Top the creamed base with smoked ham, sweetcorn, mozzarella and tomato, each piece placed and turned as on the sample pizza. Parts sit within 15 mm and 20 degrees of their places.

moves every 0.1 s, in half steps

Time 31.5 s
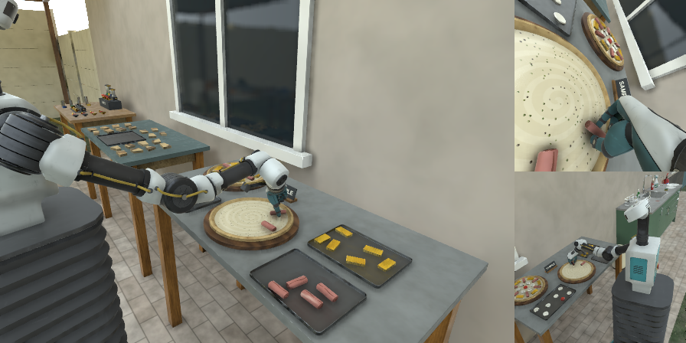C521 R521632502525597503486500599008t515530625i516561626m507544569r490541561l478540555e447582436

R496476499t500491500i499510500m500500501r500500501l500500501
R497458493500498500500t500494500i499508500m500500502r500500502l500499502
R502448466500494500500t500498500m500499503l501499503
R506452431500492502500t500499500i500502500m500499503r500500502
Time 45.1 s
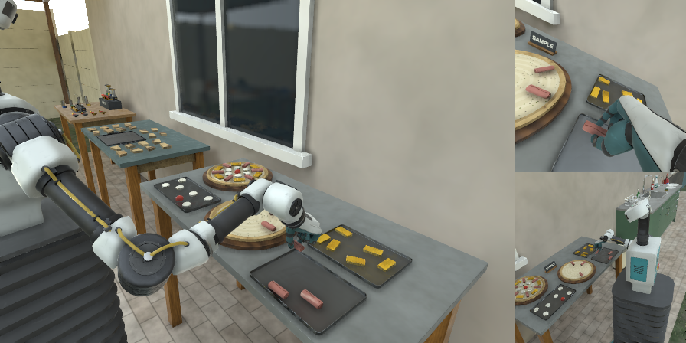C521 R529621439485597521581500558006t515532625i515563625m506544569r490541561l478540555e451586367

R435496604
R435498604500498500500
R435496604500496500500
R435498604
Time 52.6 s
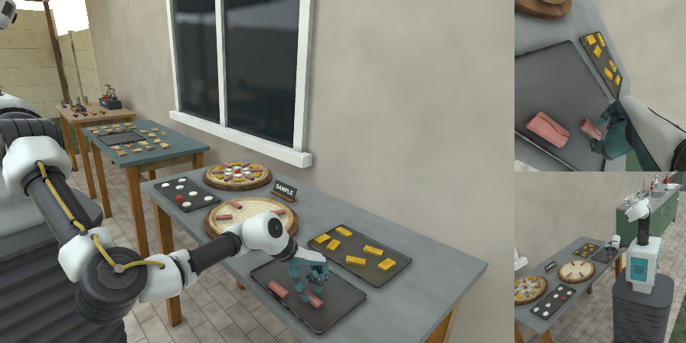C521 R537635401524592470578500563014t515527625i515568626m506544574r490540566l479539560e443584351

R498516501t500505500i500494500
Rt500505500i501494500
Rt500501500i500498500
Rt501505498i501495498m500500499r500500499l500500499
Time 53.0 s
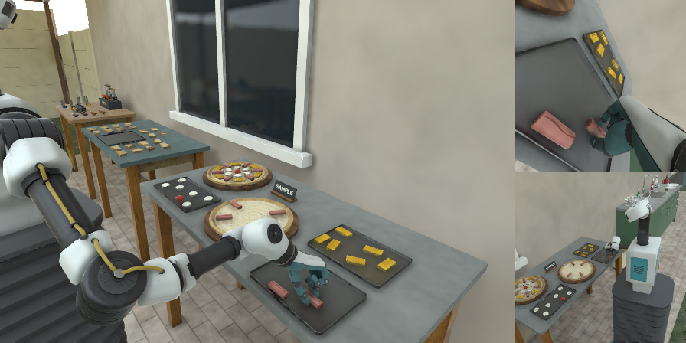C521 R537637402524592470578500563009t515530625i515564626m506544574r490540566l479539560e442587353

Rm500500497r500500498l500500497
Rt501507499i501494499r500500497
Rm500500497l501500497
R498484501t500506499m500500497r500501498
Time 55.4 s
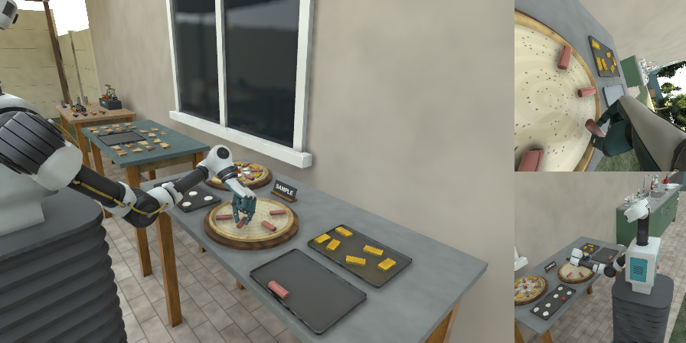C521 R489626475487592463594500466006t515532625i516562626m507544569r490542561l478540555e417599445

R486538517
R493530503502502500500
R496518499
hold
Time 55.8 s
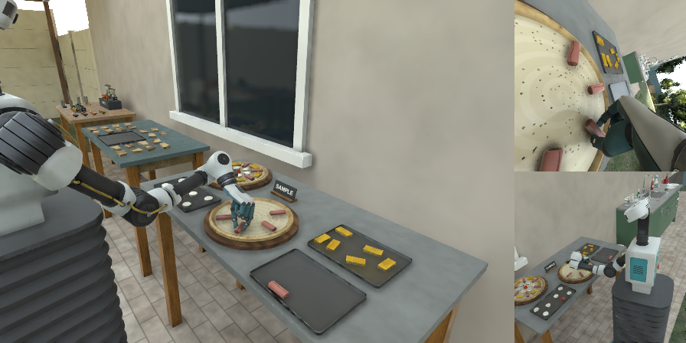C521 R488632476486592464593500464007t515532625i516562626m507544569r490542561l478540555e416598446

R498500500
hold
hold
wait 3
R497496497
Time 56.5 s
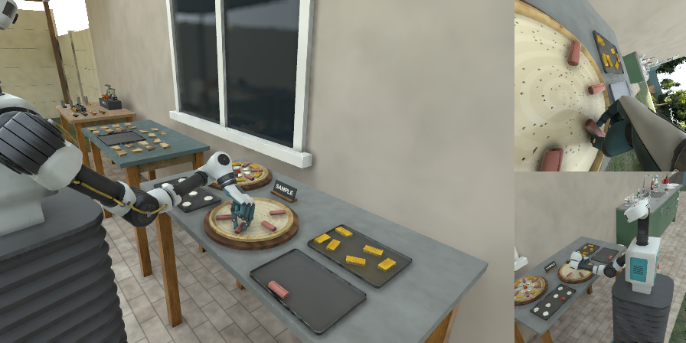C521 R489632476486592464593500464007t515532625i516562626m507544569r490542561l478540555e416598446

hold
hold
R498496500
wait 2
Rt501502499i500497499
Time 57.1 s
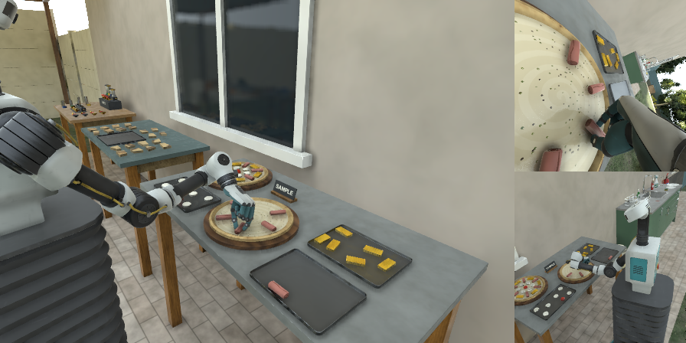C521 R489632476486592464593500464007t515532625i516562626m507544569r490542561l478540555e416599446

R498498500t500499500i500499500
Rt500498500i500502500
R496492499t500496500i500505500
R497474497t500493500i500509500m500500501r500500501l500500501
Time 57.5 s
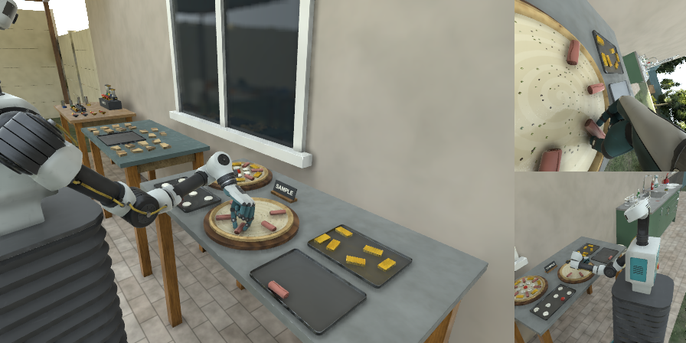C521 R489632476486592464593500464012t515528625i516566626m507544569r490542561l478540555e416599446

R500454490502500499500i500507500m500499503r500500502l500499502
R515446462507500497500t500497500i500503500m500499504l501498503
R529452427511500496500t500496500i500503500r499500502l501499503
R540468398513504495500t500485500i500514500m500500502r499500502l500500502
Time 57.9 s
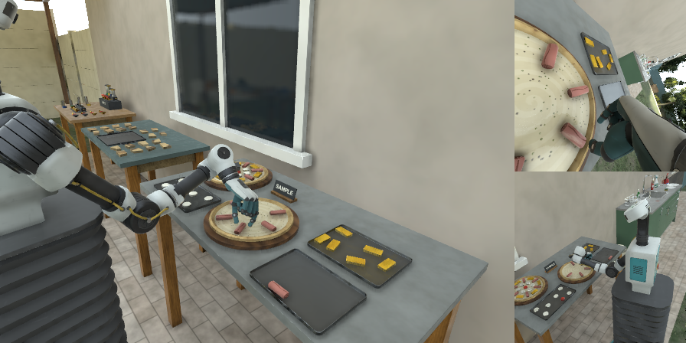C521 R493623466488594469593501464021t515522625i516572626m507543573r490542563l479539558e418601442

R545480385516508491500t500481500i500518500m500501502
R546490381516512491500r500499501l500500501
R546494381518516492500r500499501
R545496385516520491500t500498500
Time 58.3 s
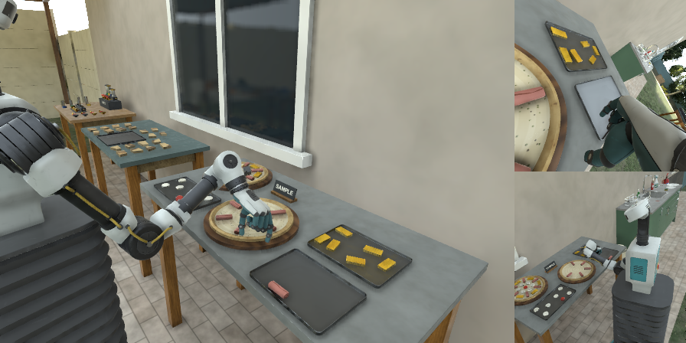C521 R502622443491598482590500456047t515504625i516589626m507544574r490541565l478539559e426608422

R545496385516526491500r500499501
R545500385515532489500
R545506387515534489500
R537514402512532491500
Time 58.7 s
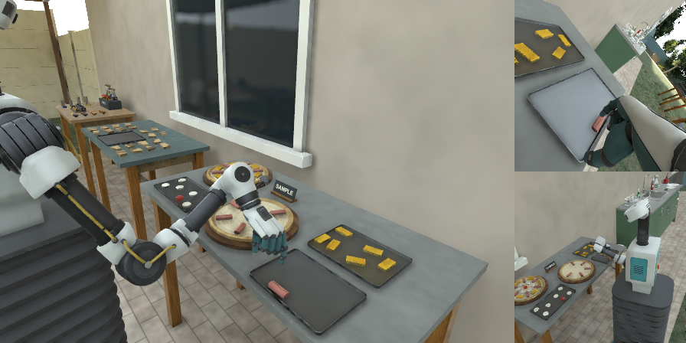C521 R512623421495600494579500438047t515504625i516589626m507544574r490540566l478539559e435608397

R531516419510530490500
R522516441508524494500
R516514458505518495500
R508508475503512497500
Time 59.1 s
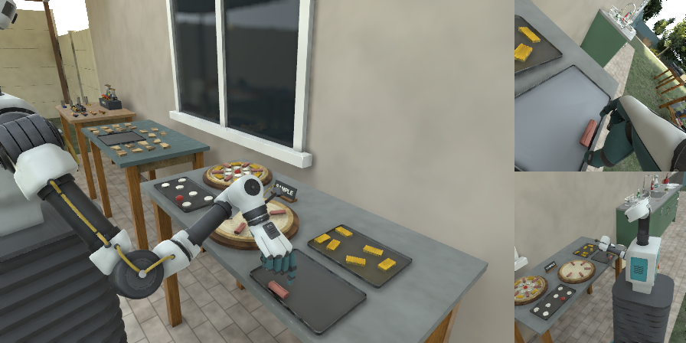C521 R516627410499600500568501427047t515504625i516589626m507544574r490540566l478539559e439604382

R504504484
R501500494500502498500
hold
hold
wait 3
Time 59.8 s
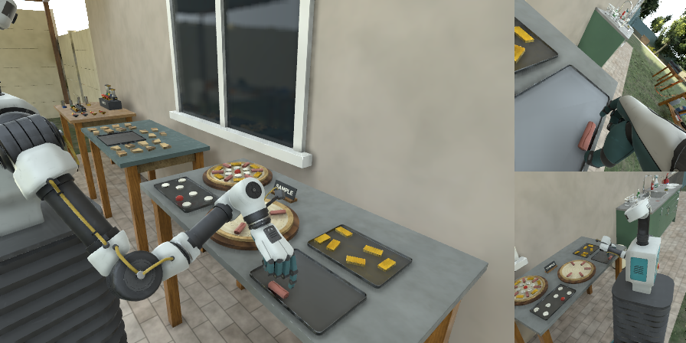C521 R517628409500600500567500426047t515504625i516589626m507544574r490540566l478539559e439603379

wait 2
R498520501
R497542503t500503500i500497500
R498548501
R498532501t500503500
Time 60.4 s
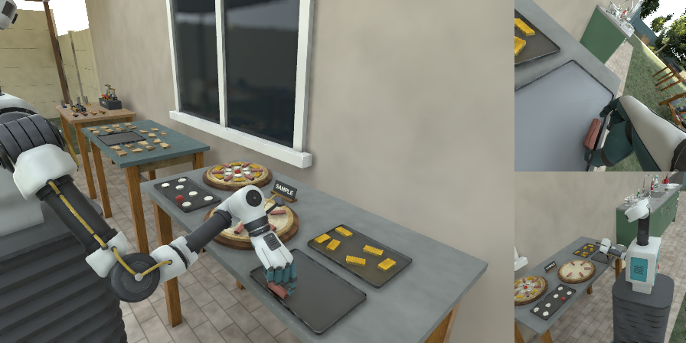C521 R517634409500600500567500426044t515506625i516587626m507544574r490540566l478539559e437605381

R498516500t499503500i499497500
hold
Rt500503500i500497500
R498496501t500503500
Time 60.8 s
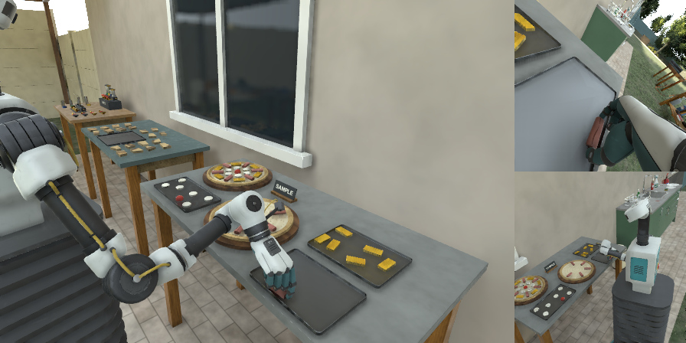C521 R517637409500600500567500426039t515510625i515583626m507544574r490540566l478539559e436606381

Ri500497500
Rt500503500i500497500
hold
Rt500501500
Rt500503500i500497500m500500497r500501498l501500498
Ri500496499r500500497
Rm500500497r500500497l501500497
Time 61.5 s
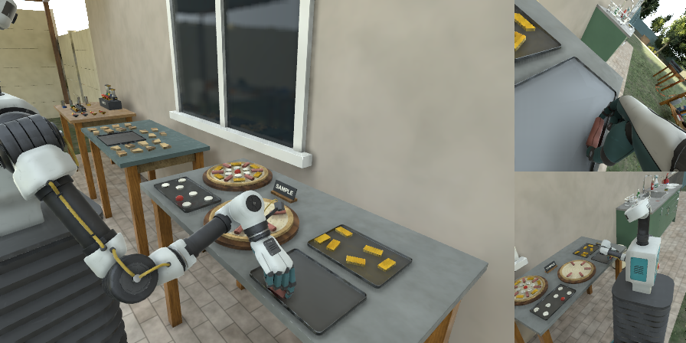C521 R517637409500600500567500426036t514511625i515581625m507544572r490540564l479539558e436606381

Rt501505499m500500497r500500497
Ri500497500r500501498l500501498
R498488500i501496500m500500498
R498476500t500504500i500495500r500501499
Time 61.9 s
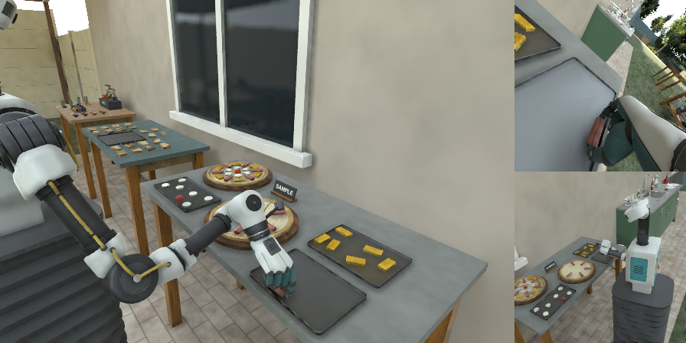C521 R517636409500600500567500426035t515513624i515581625m507544569r490541561l479540555e436606381

R498456510500496500500
R497438524500490500500
R494434544500478500500
R491446564498468500500
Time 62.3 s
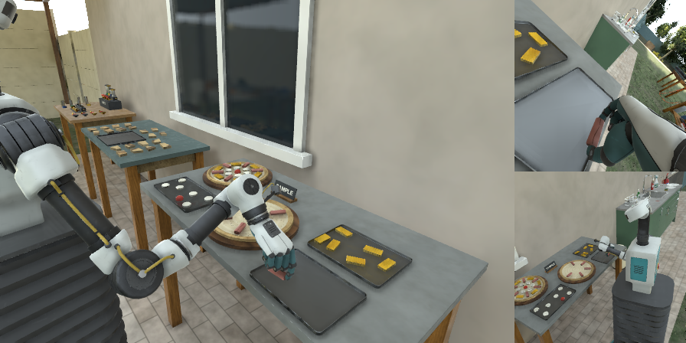C521 R516625415500600500574500433034t515513624i515580625m507544568r490541561l479540555e438604383

R488466577500460500500
R489478582500458500500t500505500i501495500
R490488580500458500500
R490494580500458500500
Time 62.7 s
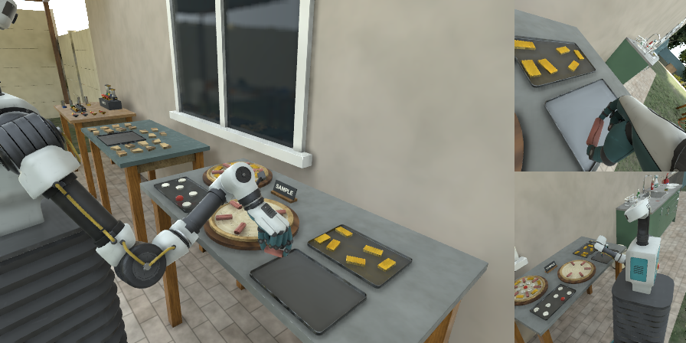C521 R515622430500600500590500456033t515514624i515579626m507544568r490541561l479540555e436607394

R490498578500458500500
R490498580500458500500
R490496580500458500500
R490496580502458499500
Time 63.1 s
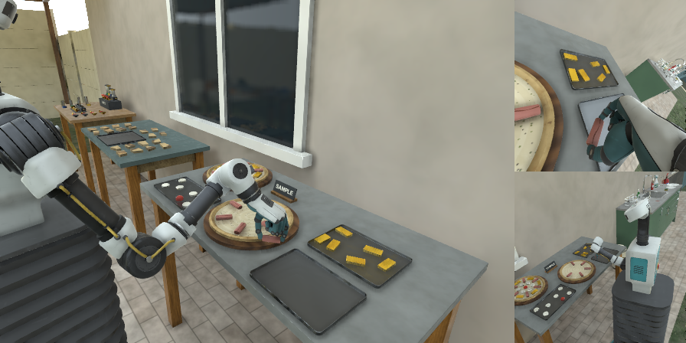C521 R513622446500600499599500484032t515514624i515579626m507544568r490541561l479540555e433608405

R490496580502458499500
R488498579500458500500
R488496577500460500500
R488496579502458500500
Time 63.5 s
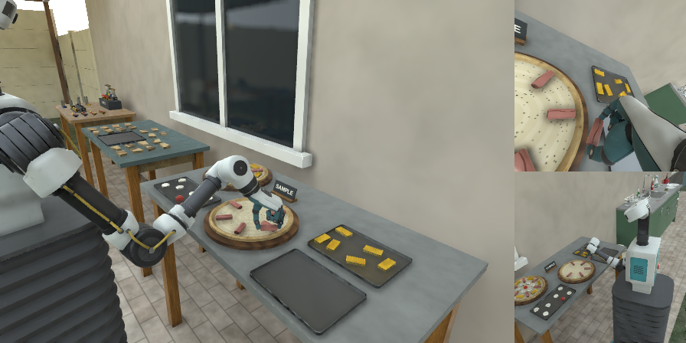C521 R512622462500600499599500512032t515514624i515578626m507544568r490541561l479540555e430608414

R490496580502458500500
R490496578500458498500
R488496577500458498500
R488496579502458500500
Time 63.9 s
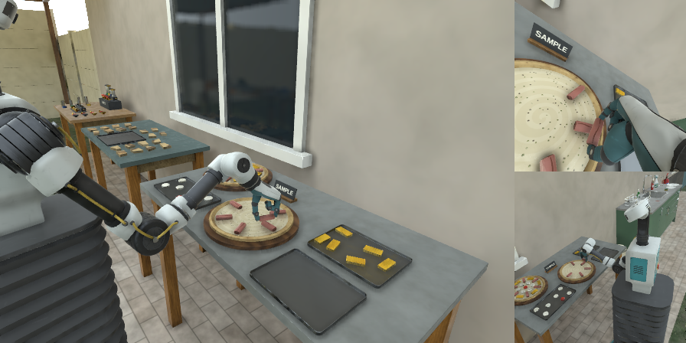C521 R510622478500600499591500541032t515514624i515578626m507544568r490541561l479540555e430605423

R488496579502460500500
R488496577500460500500t499505499i500495499
R488496577500458500500
R490496580502458500500
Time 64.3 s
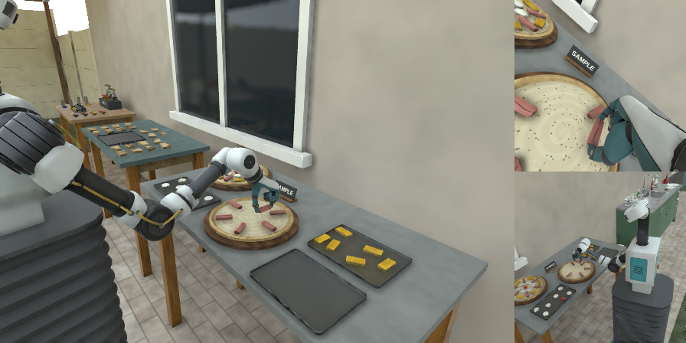C521 R509622494499600499576501565031t514515624i515578625m507544568r490541561l479540555e431600432

R490496578502458499500
R490496578502458499500
R488498579500458500500
R488502579500458500500
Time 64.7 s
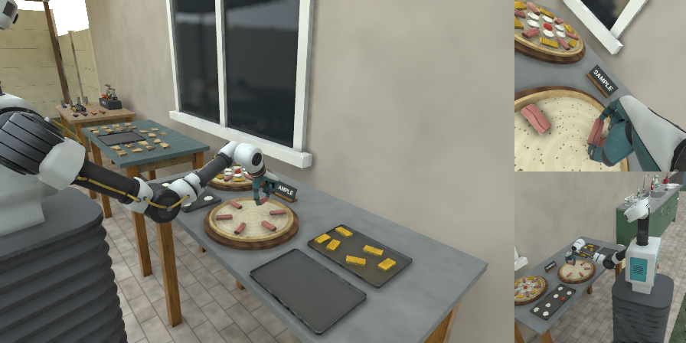C521 R508622507500600499558501582031t514515624i515577625m507544568r490541561l479540555e434592440

R488510571500462500500
R490518559502468499500
R492526541502478499500
R495532521t501505500
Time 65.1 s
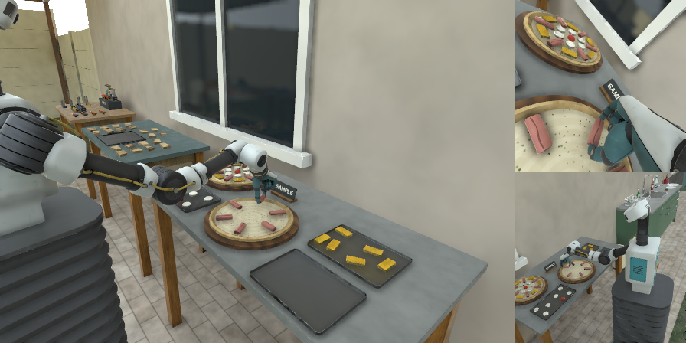C521 R506627520500600500537500593031t514515624i515577625m507544568r490541561l479540555e437582447

R496532507500496500500
R498520501
R498508500
hold
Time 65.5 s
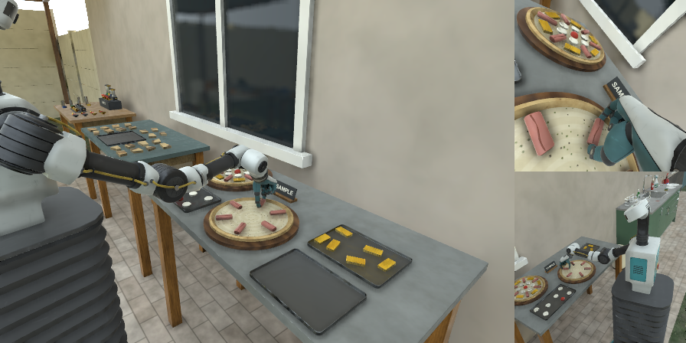C521 R506631521500600500536501593031t514515624i515577625m507544568r490541561l479540555e438581448

hold
R496496499
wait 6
R496496499t500502500i500498500
Rt500499500i500499500
Rt500498500i500502500
R496492499t500496500i500504500
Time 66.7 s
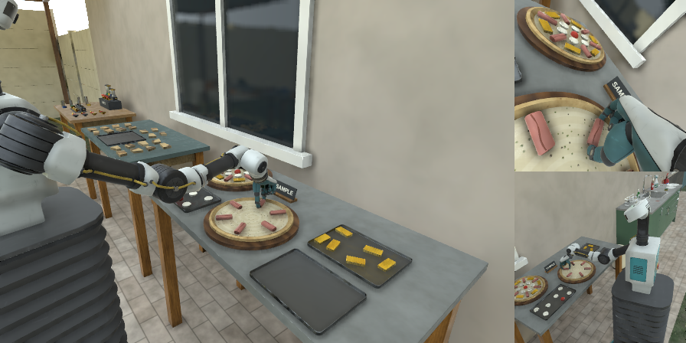C521 R506631521500600500536500593033t514513624i515579625m507544568r490541561l479540555e437581448

R496474499t500492500i500509500m500500502r500500501l500500501
R496452499t501494500m500500504r500500502l500500502
R496430499i500504500m500500504r500499503l500499503
R496420499t500497500i500503500m500500503r500499503
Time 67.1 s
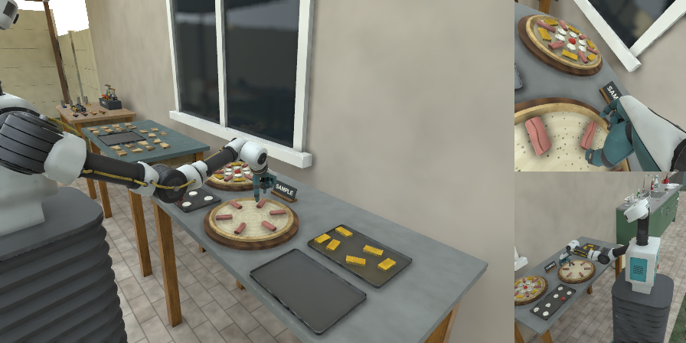C521 R506624521500600500536500593043t515507624i515587625m507544572r490541563l478540557e437581448

R498426500t500497500r500500502
R498442500t500498500m500500501r500500502l501500501
R498462500
R496474499l500500501
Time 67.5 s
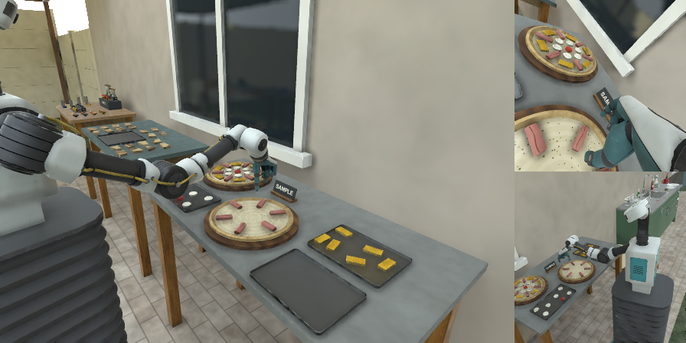C521 R506612521500600500536500593047t515504624i515589625m507544574r490540566l479539559e438579449

Rm500500501
hold
hold
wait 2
B500498504
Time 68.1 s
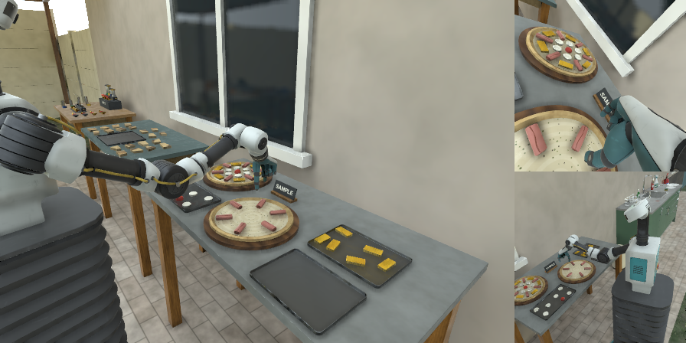C521 R506612521500600500536500593047t515504624i515589625m507544574r490540566l478539559e438578449

B501489516
R498496500 B502478534
B504466550
B505458561
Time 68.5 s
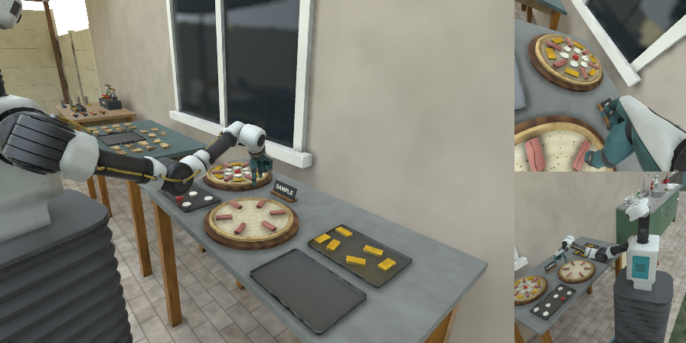C521 R503611529500600499528501596047t515504624i515589625m507544574r490540566l478539559e442578452

B506453569
B507453571
B506457565
B505464555
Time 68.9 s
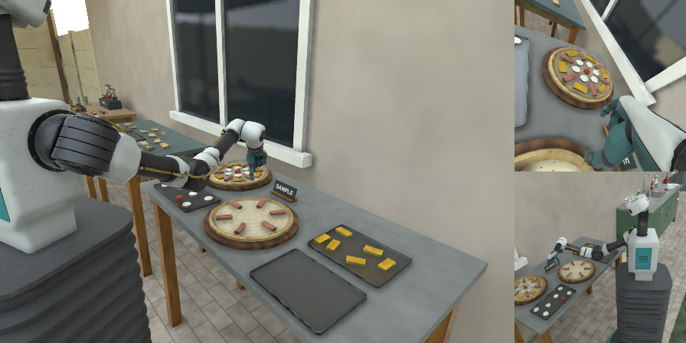C521 R497612547500600500507500600047t515504624i515589625m507544574r490540566l478539559e451578458

B503474541
B502485523
hold
hold
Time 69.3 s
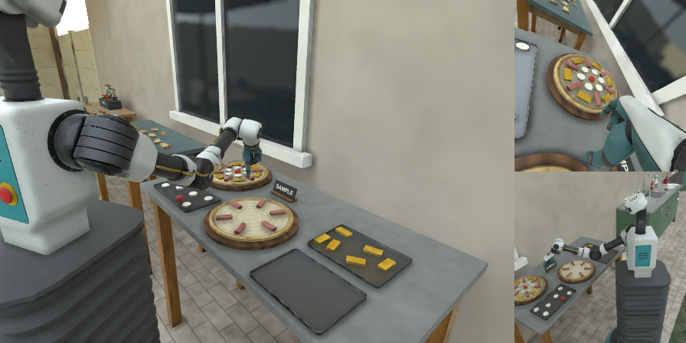C521 R493611552500600499501501600047t515504624i515589625m507544574r490540566l478539559e454578462

hold
hold
hold
hold
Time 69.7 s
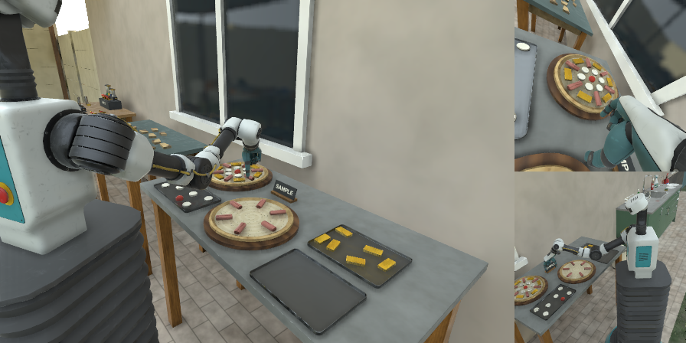C521 R493612552500600499501501600047t515504624i515589625m507544574r490540566l478539559e454578462

hold
hold
hold
hold
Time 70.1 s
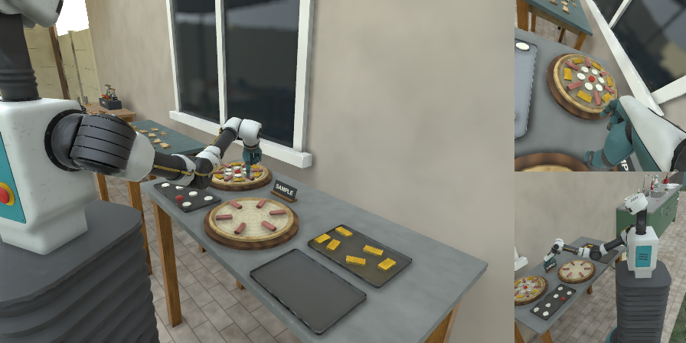C521 R493611552500600500501500600047t515504624i515589625m507544574r490540566l478539559e454578462

hold
R499500498
R499508498e502510500
R499514498e502518500
R496512499e501516502
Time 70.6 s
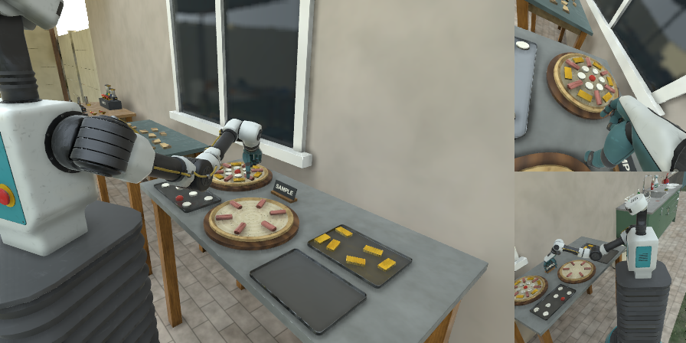C521 R493614552500600499501501600047t515504624i515589625m507544574r490540566l478539559e454580462

hold
hold
R497494497
hold
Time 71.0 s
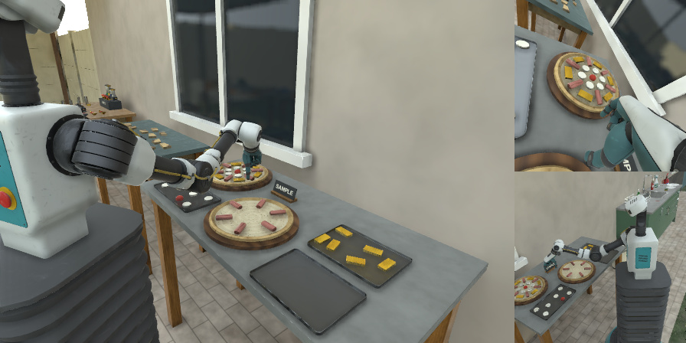C521 R493614552500600500501500600047t515504624i515589625m507544574r490540566l478539559e454581462

hold
R502498492500506498500
R506498485501512496500
R510500474501522494500
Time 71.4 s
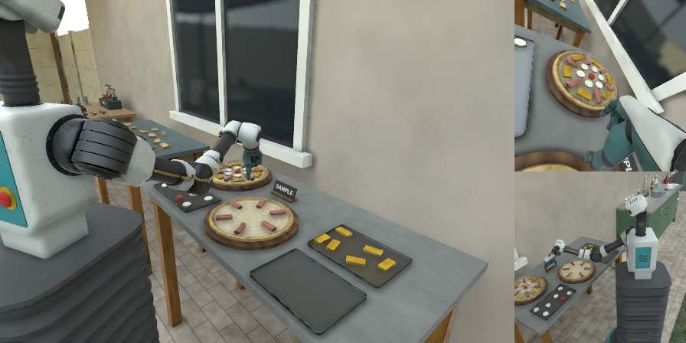C521 R494614551501600500504500600047t515504624i515589625m507544574r490540566l478539559e454583461

R514500466500528492500
R518504459498534491500
R518504457498536491500
R521504455496538489500
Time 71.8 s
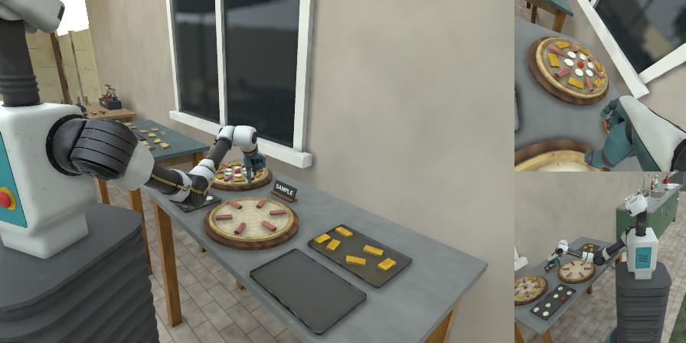C521 R498615544506600499527500596047t515504624i515589625m507544574r490540566l478539559e451591456

R521504455496538489500
R522504458494538490500
R522504458494538490500
R522502458494538490500
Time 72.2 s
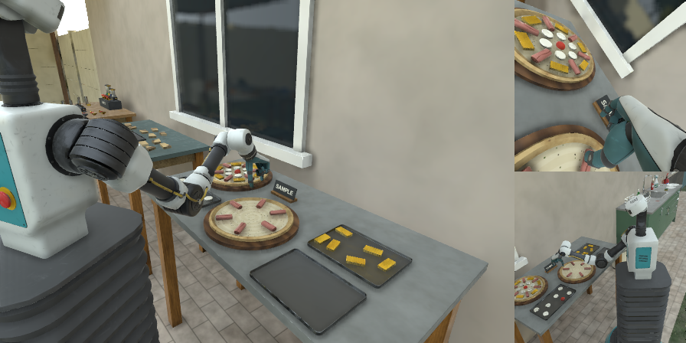C521 R502616536511599494548500588047t515504624i515589625m507544574r490540566l478539559e448596453

R520504457494538490500
R520504457494538492500
R520504457492538492500
R522504458492538492500
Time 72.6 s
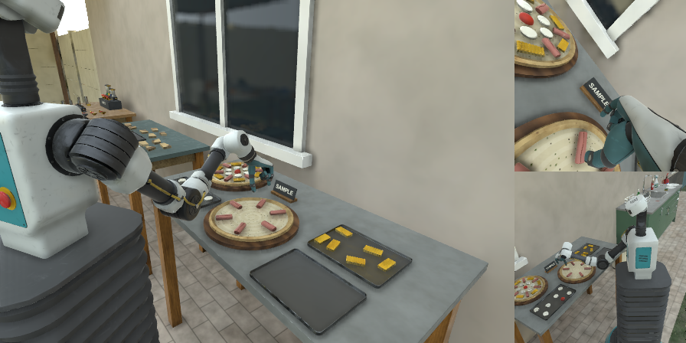C521 R507618526514598485571500570047t515504624i515589625m507544574r490540566l478539559e446598451

R524506458492538492500
R524506458491538494500
R524506458491538494500
R522504458491538496500
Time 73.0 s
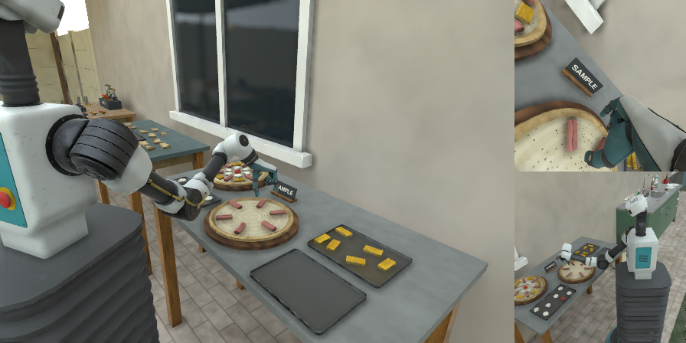C521 R512620518513596476587500549047t515504624i515589625m507544574r490540566l478539559e447598451

R524506458491538496500
R524506458491536496500
R524508458489536495500
R521508462490534498500
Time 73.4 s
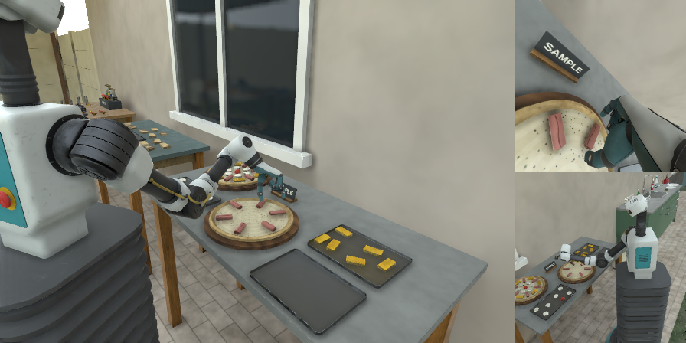C521 R517621510509594468596500528047t515504624i515589625m507544574r490540566l478539559e451596452

R518506467492530498500
R514504475494522499500
R511502480494516499500
R505500487496510499500
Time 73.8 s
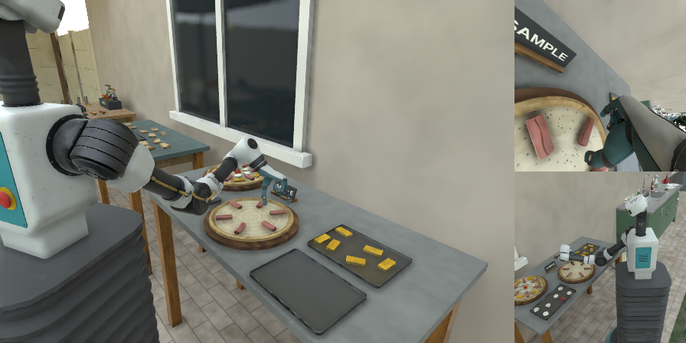C521 R521623504503592462600500509047t515504624i515589625m507544574r490540566l478539559e454594452

R502498492498506500500
hold
hold
hold
